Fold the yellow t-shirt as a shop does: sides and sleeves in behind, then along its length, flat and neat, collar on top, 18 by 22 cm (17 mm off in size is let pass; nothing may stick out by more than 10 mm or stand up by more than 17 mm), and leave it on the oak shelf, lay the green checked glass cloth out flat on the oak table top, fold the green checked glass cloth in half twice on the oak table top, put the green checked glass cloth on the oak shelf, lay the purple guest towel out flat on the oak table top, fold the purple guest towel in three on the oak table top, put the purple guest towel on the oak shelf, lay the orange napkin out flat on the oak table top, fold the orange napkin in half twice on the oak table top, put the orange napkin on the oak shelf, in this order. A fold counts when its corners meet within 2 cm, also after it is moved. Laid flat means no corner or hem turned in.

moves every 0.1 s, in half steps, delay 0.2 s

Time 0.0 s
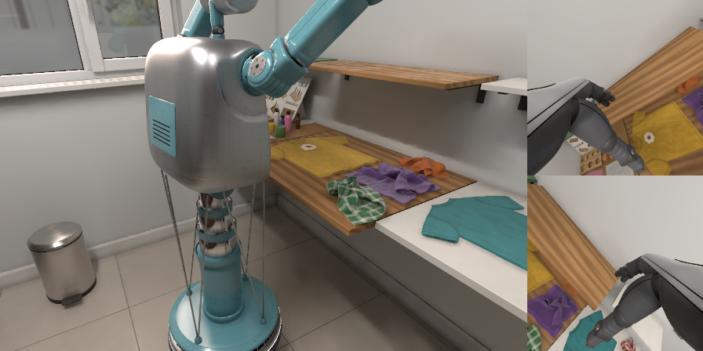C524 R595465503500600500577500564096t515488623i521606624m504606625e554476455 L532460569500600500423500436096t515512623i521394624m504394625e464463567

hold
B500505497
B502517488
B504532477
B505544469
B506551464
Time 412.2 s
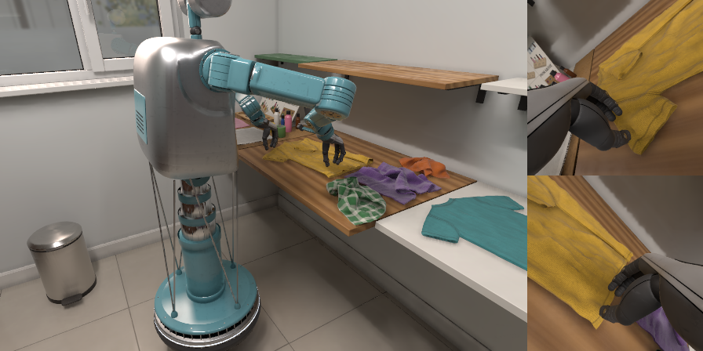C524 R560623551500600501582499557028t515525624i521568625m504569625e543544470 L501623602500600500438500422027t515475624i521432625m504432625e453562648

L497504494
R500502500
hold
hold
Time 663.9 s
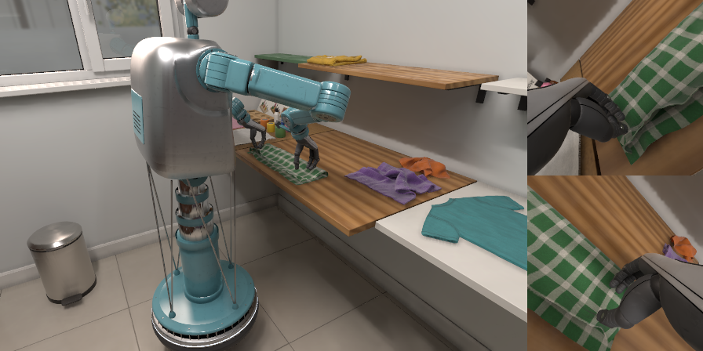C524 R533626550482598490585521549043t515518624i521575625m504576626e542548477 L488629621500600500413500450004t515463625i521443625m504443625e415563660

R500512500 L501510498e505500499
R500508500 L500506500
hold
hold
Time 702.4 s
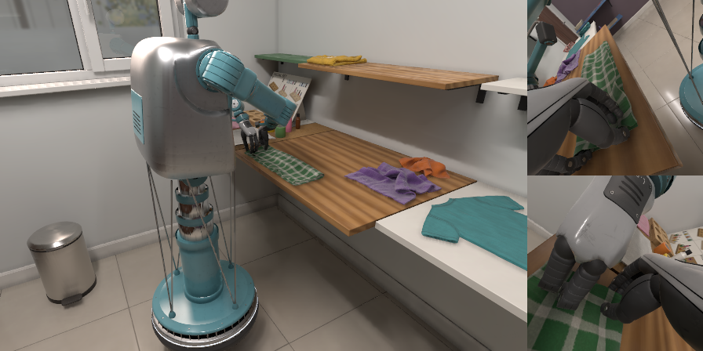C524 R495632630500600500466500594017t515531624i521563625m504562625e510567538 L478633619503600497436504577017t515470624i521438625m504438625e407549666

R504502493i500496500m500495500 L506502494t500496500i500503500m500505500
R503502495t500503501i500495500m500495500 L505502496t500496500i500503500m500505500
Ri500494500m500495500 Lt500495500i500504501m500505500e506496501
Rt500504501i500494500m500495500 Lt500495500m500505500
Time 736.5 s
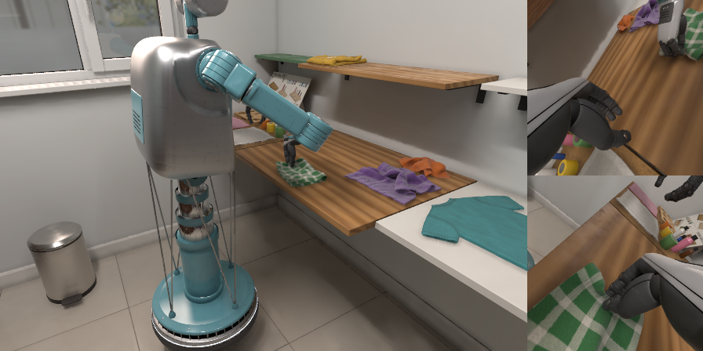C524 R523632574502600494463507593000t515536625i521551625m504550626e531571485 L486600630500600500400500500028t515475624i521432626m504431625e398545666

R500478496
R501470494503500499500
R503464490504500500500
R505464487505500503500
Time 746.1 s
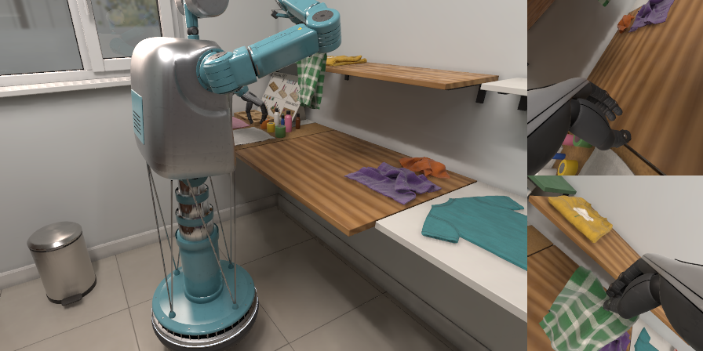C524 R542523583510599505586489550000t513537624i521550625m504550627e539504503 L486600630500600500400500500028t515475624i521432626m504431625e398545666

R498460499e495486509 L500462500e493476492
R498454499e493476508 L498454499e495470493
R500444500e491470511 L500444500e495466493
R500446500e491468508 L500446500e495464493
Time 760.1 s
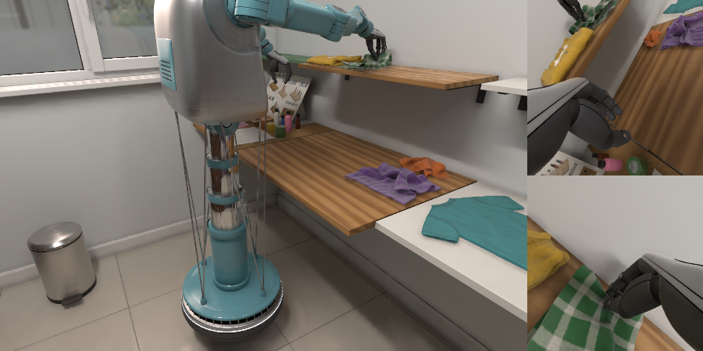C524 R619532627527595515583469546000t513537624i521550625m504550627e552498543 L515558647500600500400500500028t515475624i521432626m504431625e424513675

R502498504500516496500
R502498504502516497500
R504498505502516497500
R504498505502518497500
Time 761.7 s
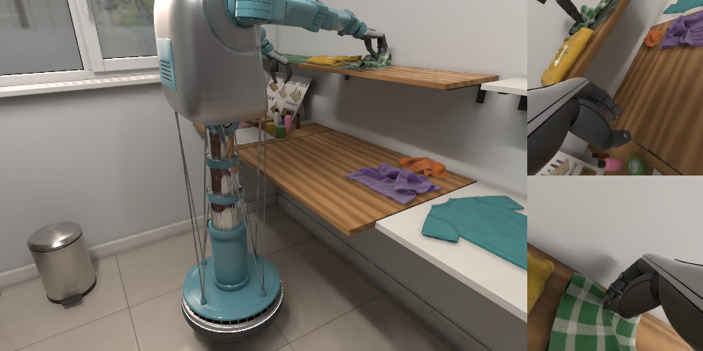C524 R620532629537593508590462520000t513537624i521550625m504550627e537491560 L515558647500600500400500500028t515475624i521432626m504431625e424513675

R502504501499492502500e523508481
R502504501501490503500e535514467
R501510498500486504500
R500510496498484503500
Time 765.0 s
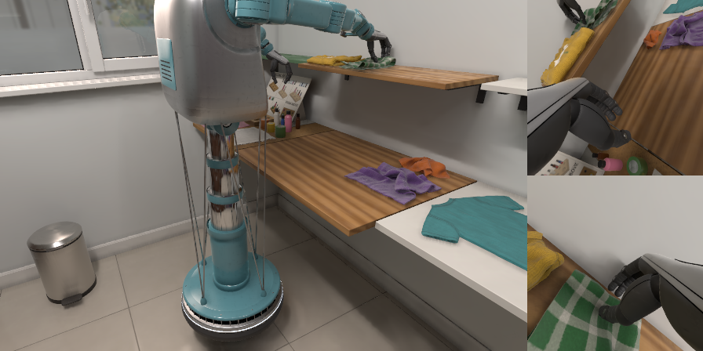C524 R622533629532593516583464543028t516525624i521568625m504568625e550494547 L515558647500600500400500500028t515475624i521432626m504431625e424513675

R479456488498492503500
R470462483498492503500
R460470477497492505500
R456476473496492507500e526490450
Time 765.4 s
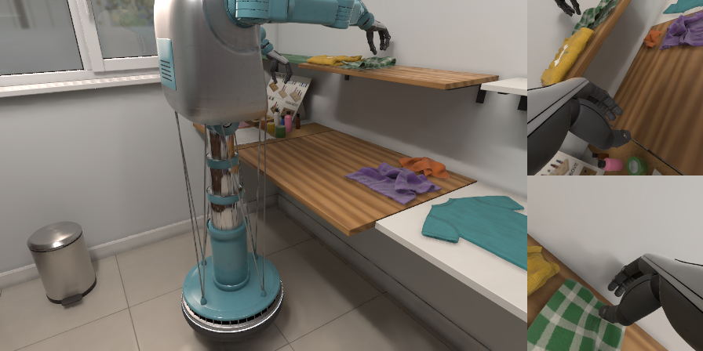C524 R618524627530594517581466547028t516525624i521568625m504568625e555491541 L515558647500600500400500500028t515475624i521432626m504431625e424513675

R452480471496492507500e523486451
R450482471496492507500
R451484472496492507500
R451488472496494507500
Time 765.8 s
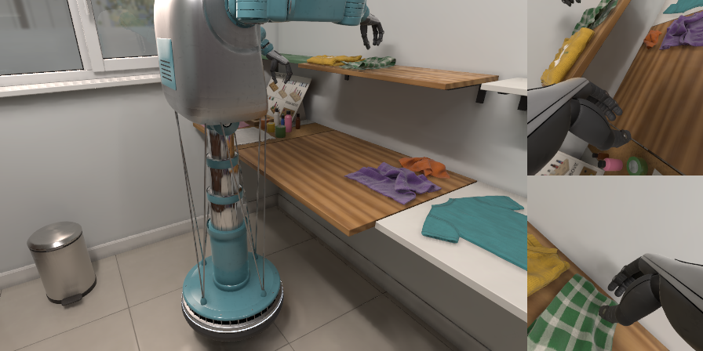C524 R608519621525596516580470553028t516525624i521568625m504568625e561489530 L515558647500600500400500500028t515475624i521432626m504431625e424513675

R450494471496494507500
R449502473495494509500
R449508473493494508500
R448510475493494508500e506498478
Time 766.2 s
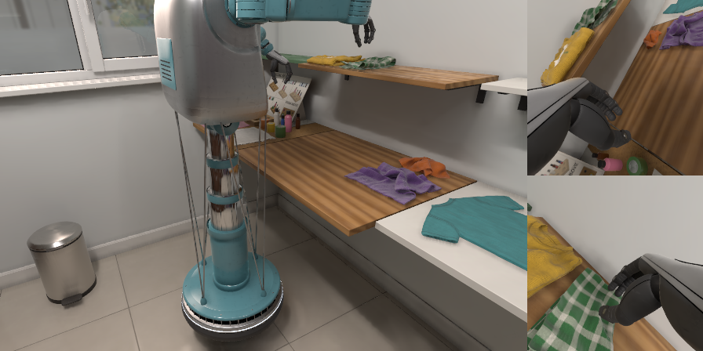C524 R597516615520597515578475557028t516525624i521568625m504568625e564488522 L515558647500600500400500500028t515475624i521432626m504431625e424513675

R449510476493494508500e506492478
R456508477493496508500e503498486
R462508481494496506500e502502488
R473504487497496505500
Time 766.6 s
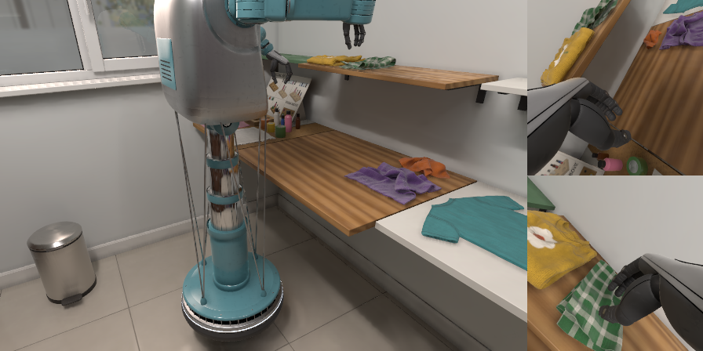C524 R586519609514598511577482562028t516525624i521568625m504568625e565488517 L515558647500600500400500500028t515475624i521432626m504431625e424513675

R483504493498498503500
hold
hold
R500500500
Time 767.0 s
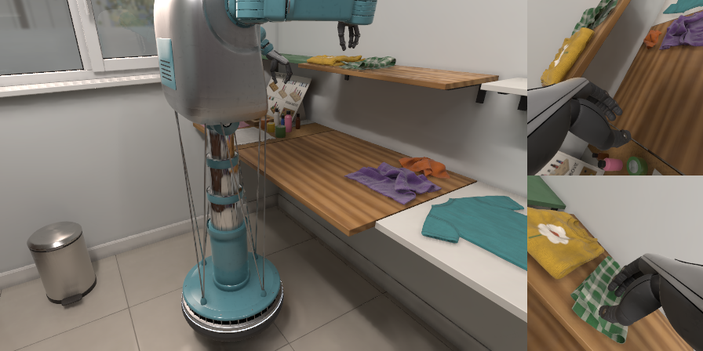C524 R581519607511599509576486563028t516525624i521568625m504568625e565488515 L515558647500600500400500500028t515475624i521432626m504431625e424513675

hold
Rt499502500i500498500m500498500
R500504500500502500500t500504499m500499500
R501508503500504500500t501513497i499493498m500496499
R498520508500506500500t500502500i500499500m500499500
R496528511501510498500t500508498i500495499m500497499
R496534511501512498500t499495502i500503502m500500501
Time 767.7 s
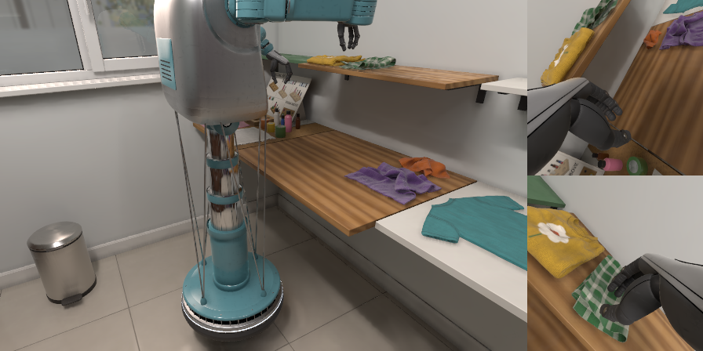C524 R581520607511599509577486562021t516530623i521565625m504567625e565488515 L515558647500600500400500500028t515475624i521432626m504431625e424513675

R497536510501512498500i500502501
R496536507501510498500
R495532504501506498500
R496530500t500499500
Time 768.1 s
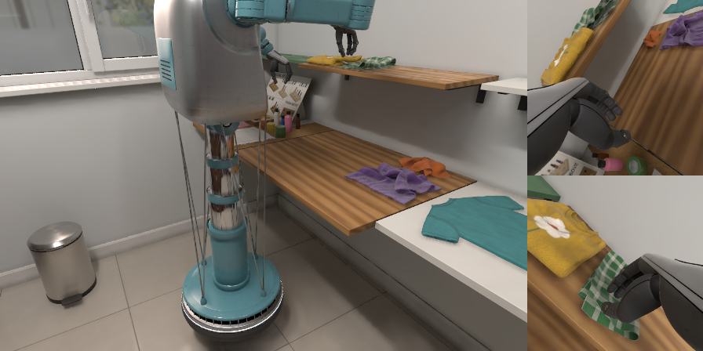C524 R580527609513599508581485556020t515530624i521565626m504565625e564492519 L515558647500600500400500500028t515475624i521432626m504431625e424513675

R494526499
R495524497
R497522498
R498518499
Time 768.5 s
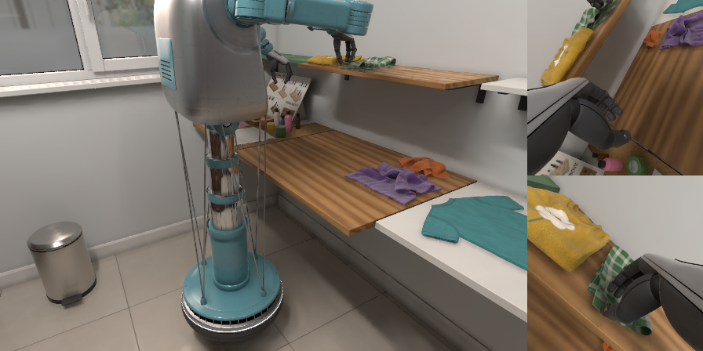C524 R579534610514599508583484554022t515528625i521565625m504566626e564496519 L516558647500600500400500500028t515475624i521432626m504431625e424513675

R498514499
R500510500
R501510498
hold
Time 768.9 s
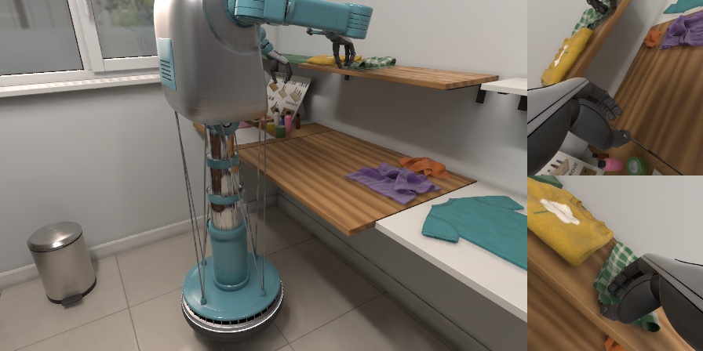C524 R578537609514599509583484554022t515528624i521565625m504566626e563498519 L515558647500600500400500500028t515475624i521432626m504431625e424513675

hold
R503508502t501502500i500497500m500497500
R505506503t500504500i500495500m500494500
R507506504i500495500e501494503
R509506505t500504500i500494500m500494500
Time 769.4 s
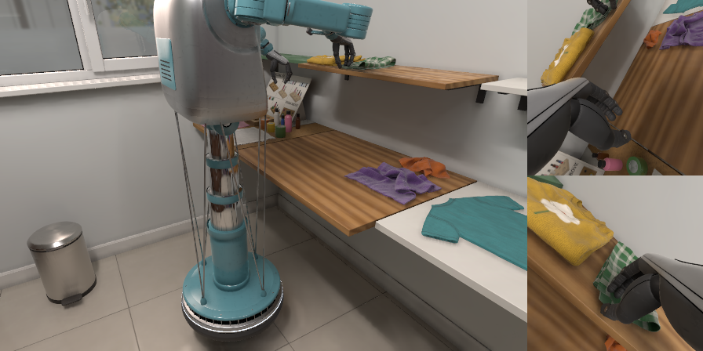C524 R578537609513599509583484554020t515529624i521564626m504564626e563498519 L515558646500600500400500500028t515475624i521432626m504431625e424513675

R509504505t500504500i500494500m500494500
R508500502t500504500i500494500m500494500
R507498504t500505500i500493500m500494500
R507496504t500506500i500493500m500494500
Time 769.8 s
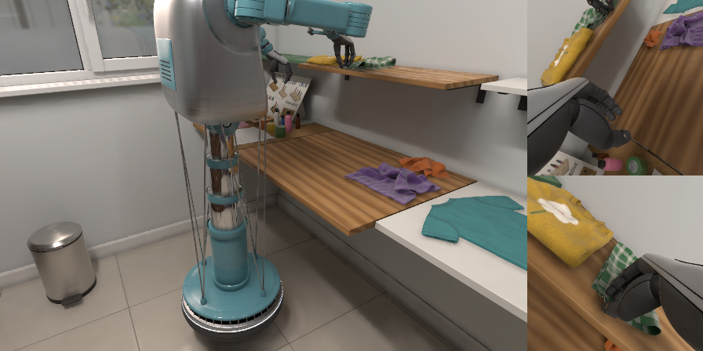C524 R580537610513599508583484554009t515533625i521557626m504557626e563497520 L515558647500600500400500500028t515475624i521432626m504431625e424513675

R503494502t501506500i500493499m500494500
Rt501506500i500493498m500494499
R500498500t500507499
Rt500508499
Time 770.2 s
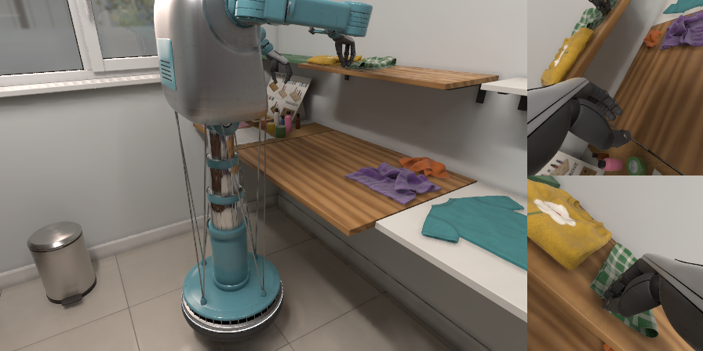C524 R581536611513599508583484554000t515537625i521551626m504550626e563496520 L515558647500600500400500500028t515475624i521432626m504431625e424513675

hold
Rt501507499
Rt501510497i499494498m501497499
Rt503524490i498484493m501492496
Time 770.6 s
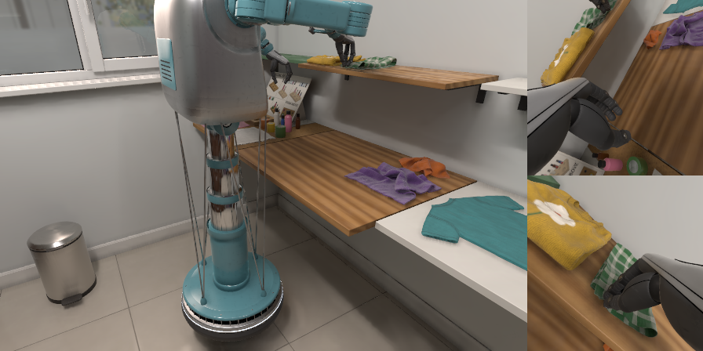C524 R581536611514599508583484554000t514540626i522549625m504548626e563496520 L515558647500600500400500500028t515475624i521432626m504431625e424513675

Rt505536480i496476487m501487492
Rt506538477i497474485m501486491
Rt507537478i497474485m501487492
Rt507535479
hold
R500498500
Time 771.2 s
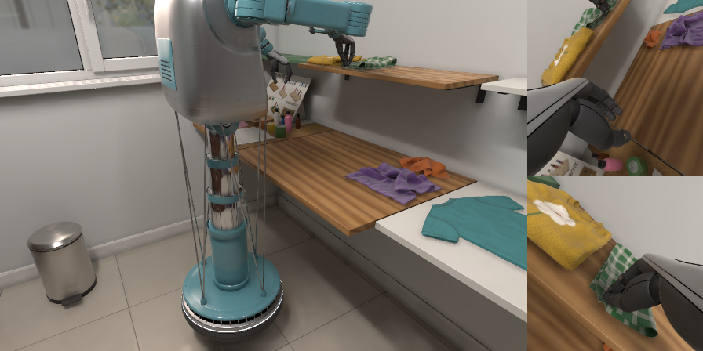C524 R581536611514599508583484554000t513546623i522547625m504547625e563496520 L515558647500600500400500500028t515475624i521432626m504431625e424513675

R501496503
R501492503
R501488503t507534480
R502484504
R502482504
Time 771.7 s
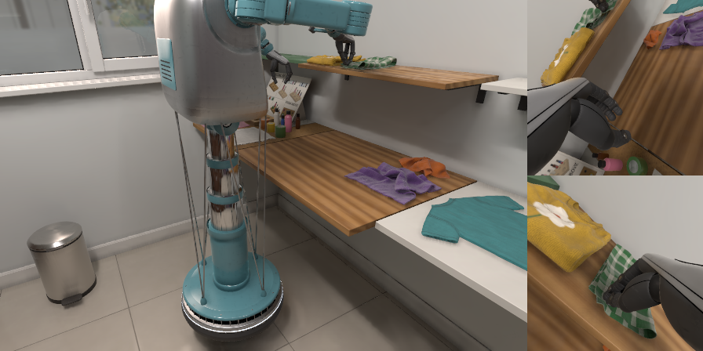C524 R581535611514599508583484554000t513546623i522547625m504547625e563496520 L515558647500600500400500500028t515475624i521432626m504431625e424513675

R502482504t502497501i499503501m500504500
R502484504
R501490503m500503500
R500496500t502510496i499493497m500498498
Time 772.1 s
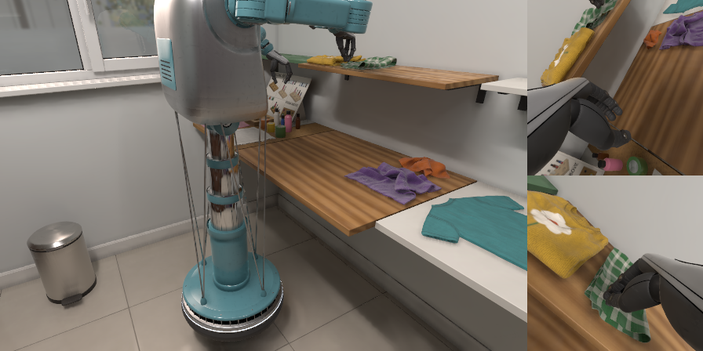C524 R581531612514599509583484554000t514543624i522550626m504549625e563494521 L515558647500600500400500500028t515475624i521432626m504431625e424513675

R500498500t502512496m500497498
Rt502508497i500495498m500498499
Rt501503499i500498499m500499500
Rt501501499i500499499m500499500
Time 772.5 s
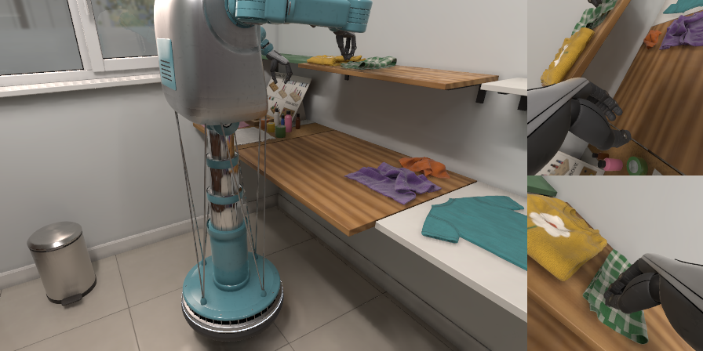C524 R581530612514599509583484554000t513544624i521550625m504550625e563493522 L515558647500600500400500500028t515475624i521432626m504431625e424513675

Rm500499500
Rt501503499
Rt501503499
R500502500t501498500i500503501m500504500
Rt501489500i501510501m500511500
R498504499501500498500t500484500i502517501m500512500
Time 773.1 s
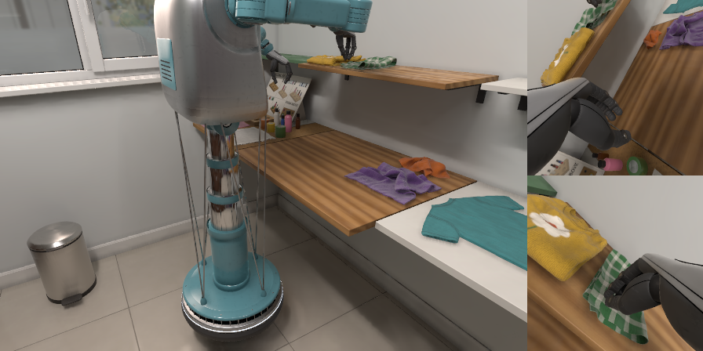C524 R581530612514599508583484554000t514543624i522551625m504550625e563493522 L515558647500600500400500500028t515475624i521432626m504431625e424513675

R497508498502500497500t500486500i500513500m500512500
R496510495505500496500
R496508495506500494500
R493510496503500495500
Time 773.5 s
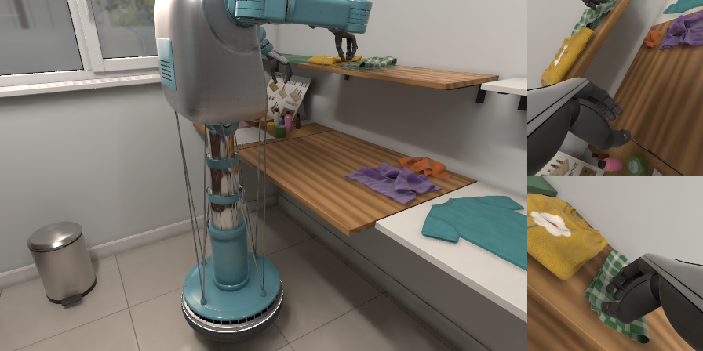C524 R581531612515598509583483554019t514529624i523566626m504562625e563494521 L515558647500600500400500500028t515475624i521432626m504431625e424513675

R494510499503500495500t501500501i499499500
R497512498503500495500t501501501
R497514498
R497514498
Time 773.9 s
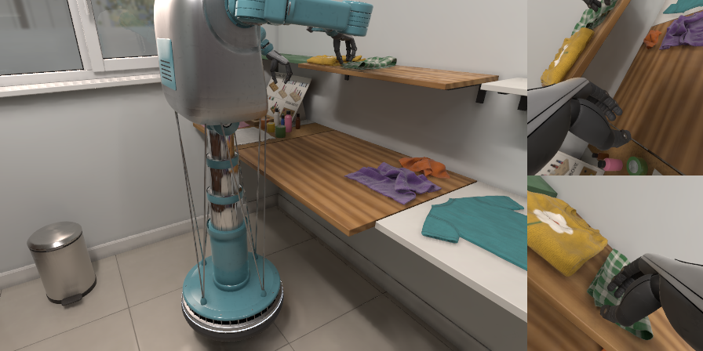C524 R580533611519597512582478553025t514526624i522567626m504566625e564496520 L515558647500600500400500500028t515475624i521432626m504431625e424513675

R498514499
R500514500
R500512500
R500510500
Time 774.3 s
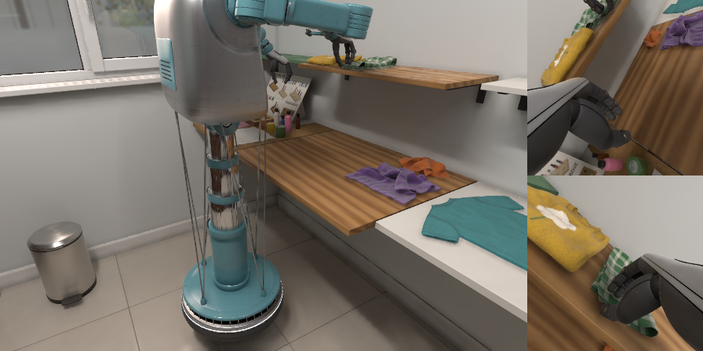C524 R579536611520597513581476553024t515527625i521566626m504566625e563498519 L515558647500600500400500500028t515475624i521432626m504431625e424513675

hold
R502510501
Rt500498500
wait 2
Rt501497501
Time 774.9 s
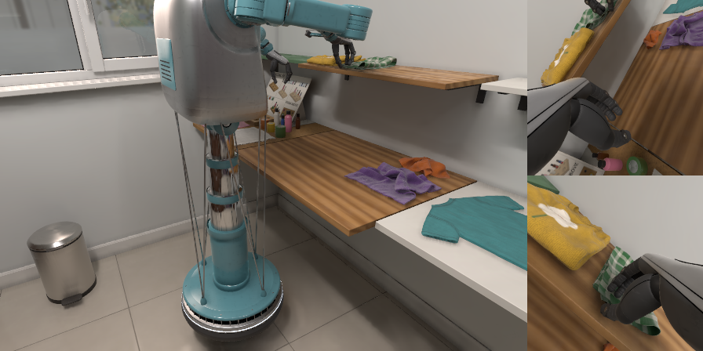C524 R579537611520597513581476553023t515528624i521566626m504566625e563499519 L515558647500600500400500500028t515475624i521432626m504431625e424513675

R503510499499502502500
R502510501497502505500
R503510502493500508500e500490509
R503510502491500511500t501496501
R503510502490500513500
R503510502490500513500t500496501
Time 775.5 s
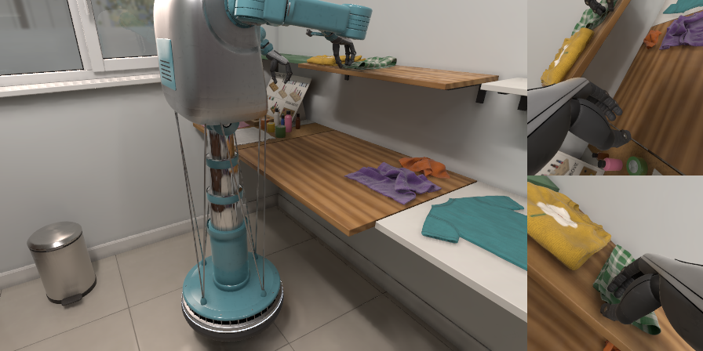C524 R579537611517598511583480553022t515529624i521566626m504566625e563498520 L515558646500600500400500500028t515475624i521432626m504431625e424513675

R501510503494500510500
R502508501496500507500t500495501i500500499
R500508500497500505500
hold
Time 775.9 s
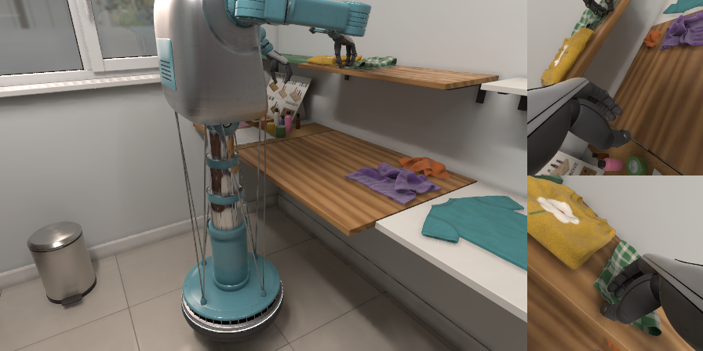C524 R580537611508600505584490554022t515528624i521566626m504566625e563496522 L515558647500600500400500500028t515475624i521432626m504431625e424513675

Rm500501501
Rm500502501
hold
Rt500501500i500499500m500498500
R502508501t500505500i500497500m500495500
R503508502
R505508503t500506500i500497501m500495500
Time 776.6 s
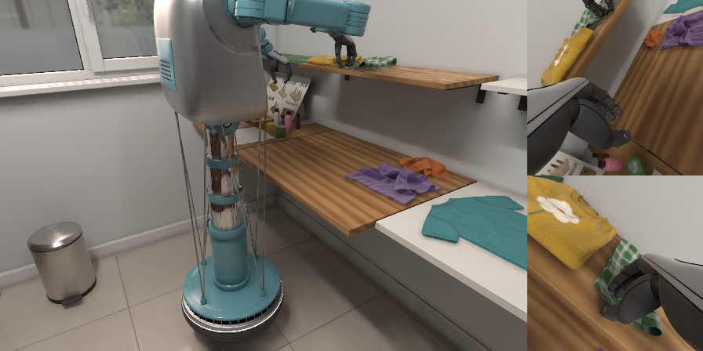C524 R580537611506600504584492554023t515527625i521566625m504565625e563496522 L515558647500600500400500500028t515475624i521432626m504431625e424513675

R505508503t500505500i500497501m500495500
R505508503t500505500i500497501
R505508503t500505500i500496500m500495500
R505508503t500505500i500495500m500495500
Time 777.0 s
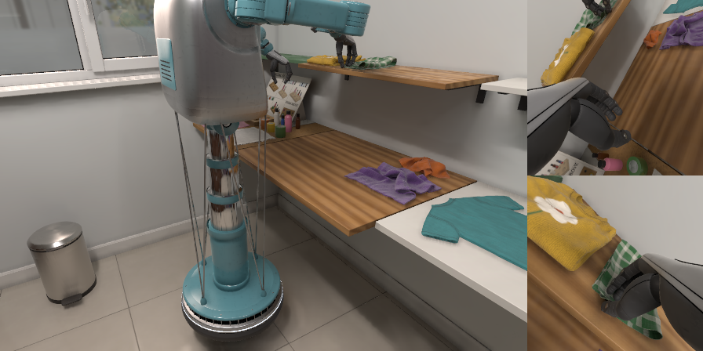C524 R581537612506600505584492554011t516533625i521560625m504559625e563496523 L515558647500600500400500500028t515475624i521432626m504431625e424513675

R503508502t500505499i500495500m500496500
R502510501t499506499i500496500m500496500
Ri500495500m500496500
Rt500506500i500495500m500495501
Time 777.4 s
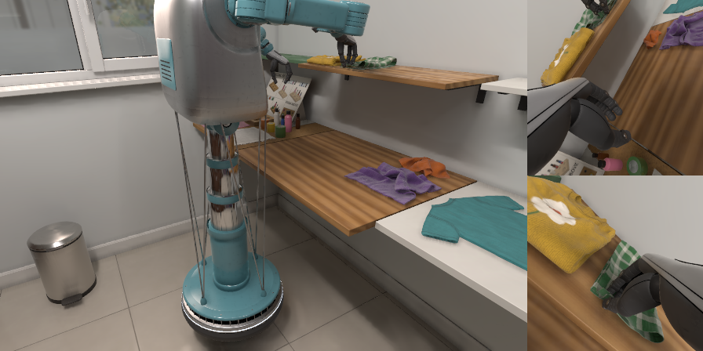C524 R582537613506600505584492554001t516538625i521555625m504554625e562496524 L515558647500600500400500500028t515475624i521432626m504431625e424513675

Rt500501499i500500499m500495500
Rt500504499i500498499m500499500
R498512499t501519493i499488495m501495497
Rt503533486i498479491m501490495
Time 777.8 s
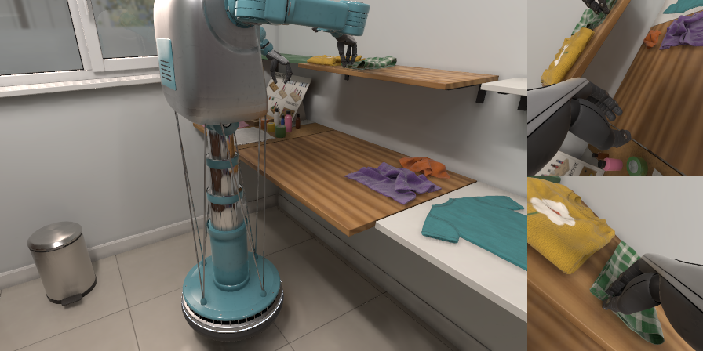C524 R582537613507600505584492554000t515537625i521553626m504551626e562496524 L515558647500600500400500500028t515475624i521432626m504431625e424513675

Rt505541478i497472486m501487493
hold
Ri497474486m501488493
hold
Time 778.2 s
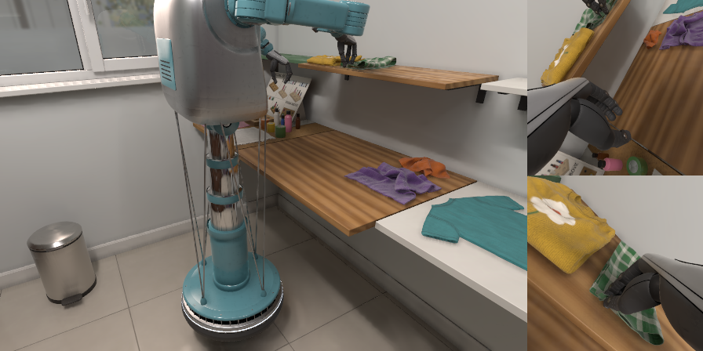C524 R582537613507600505584492554000t515540625i521550626m505549625e562496524 L515558646500600500400500500028t515475624i521432626m504431625e424513675

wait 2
R500508500t506540478
R500506500
R500498500
R500492500m501488493
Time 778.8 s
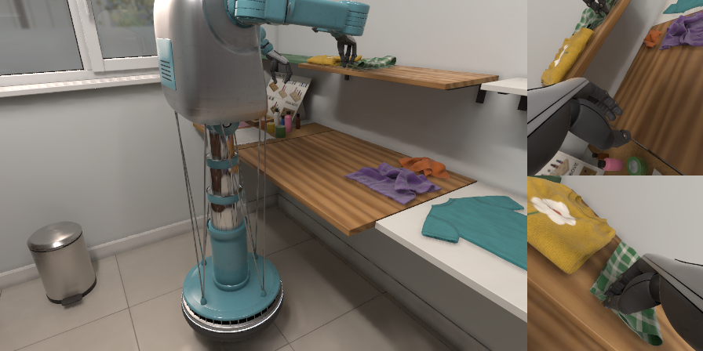C524 R582537613506600504584492554000t515540625i521550625m504549625e562496524 L515558647500600500400500500028t515475624i521432626m504431625e424513675

R502484501i497474486
R501480503
R499478502
R499482502
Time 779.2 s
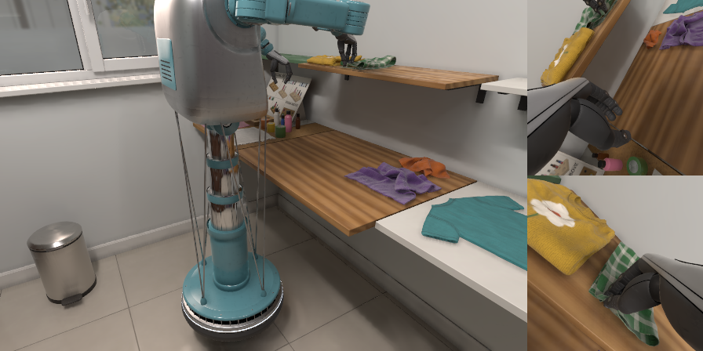C524 R582535613506600504584493554000t515541625i521550626m504549625e562495524 L516558647500600500400500500028t515475624i521432626m504431625e424513675

R502488501
R502494501
R500496500
hold
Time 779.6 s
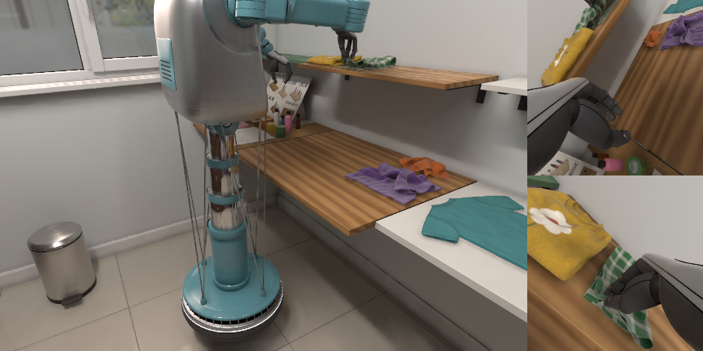C524 R582532613506600504584493554000t515541625i521550626m504549625e563493525 L515558647500600500400500500028t515475624i521432626m504431625e424513675

hold
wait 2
R502498501
R501496503
R502488508
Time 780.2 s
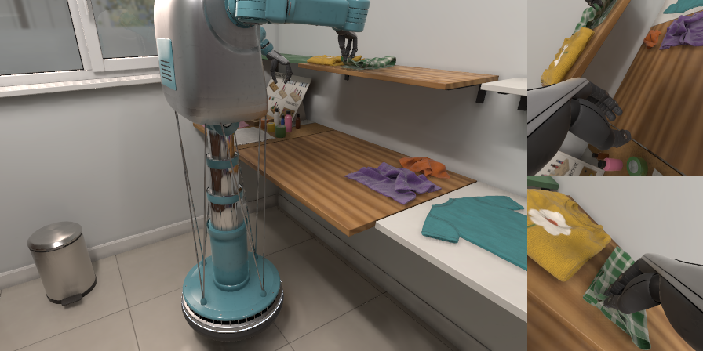C524 R582531613506600504584493554000t515541625i521550626m504549625e563493525 L515558647500600500400500500028t515475624i521432626m504431625e424513675

R504482509501500498500
R505478512
R506476513502502497500
R508474514
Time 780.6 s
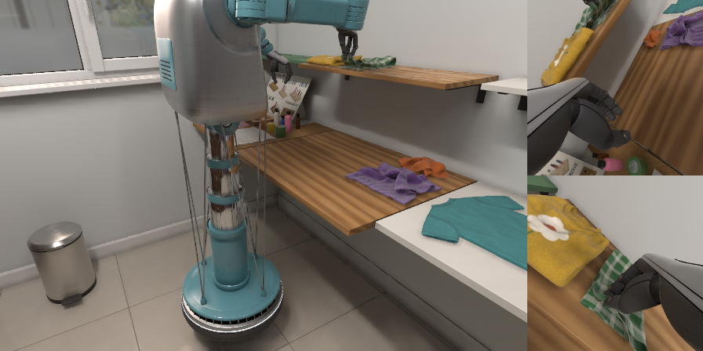C524 R583528615506600504584492554000t515541625i521550626m504549625e562492526 L515558647500600500400500500028t515475624i521432626m504431625e424513675

R508476514
R508478514502502497500e496480516
R510482515
R512488519502502497500
